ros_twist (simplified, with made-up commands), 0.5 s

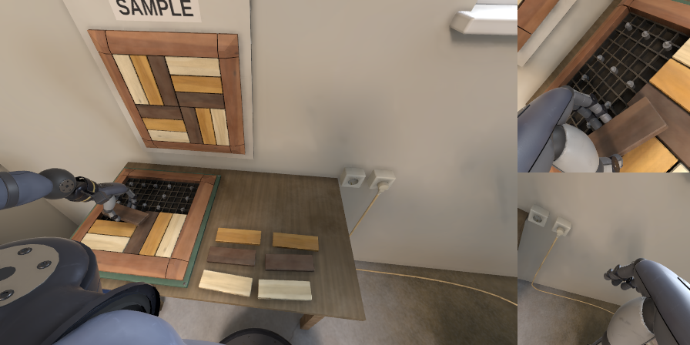R 380 -360 386, 0 0 -100, 100 0 0, 96, tips 15 -12 123, 21 106 124, 4 106 125, -13 107 122, -28 104 102. L 287 586 68, -18 -2 -98, -98 -9 18, 41, tips 16 -18 124, 23 -74 125, 5 -74 125, -10 -43 56, -22 -42 51. Base. Head 24 47. Camera 123 33 654, 62 28 -73, 41 -91 0

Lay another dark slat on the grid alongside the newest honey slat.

right_twist: {linear: {x: 0.000, y: 0.000, z: 0.000}, angular: {x: 0.00, y: 0.00, z: 0.00}}
right_gripper: {position: 0.096}
right_thumb: {thumb_x: 0.000, thumb_y: 0.000, thumb_z: 0.000}
right_index: {index_x: 0.000, index_y: 0.000, index_z: 0.000}
right_middle: {middle_x: 0.000, middle_y: 0.000, middle_z: 0.000}
right_ring: {ring_x: 0.000, ring_y: 0.000, ring_z: 0.000}
right_little: {little_x: 0.000, little_y: 0.000, little_z: 0.000}
left_twist: {linear: {x: -0.005, y: 0.053, z: 0.001}, angular: {x: 0.00, y: 0.02, z: 0.41}}
left_gripper: {position: 0.026}
left_thumb: {thumb_x: -0.003, thumb_y: 0.000, thumb_z: 0.000}
left_index: {index_x: 0.000, index_y: 0.000, index_z: 0.000}
left_middle: {middle_x: 0.000, middle_y: 0.000, middle_z: 0.000}
left_ring: {ring_x: 0.000, ring_y: 0.000, ring_z: 0.000}
left_little: {little_x: 0.000, little_y: 0.000, little_z: 0.000}
cmd_vel: {linear: {x: 0.000, y: 0.000}, angular: {z: 0.000}}
head: {pan: 0.00, tilt: 0.00}
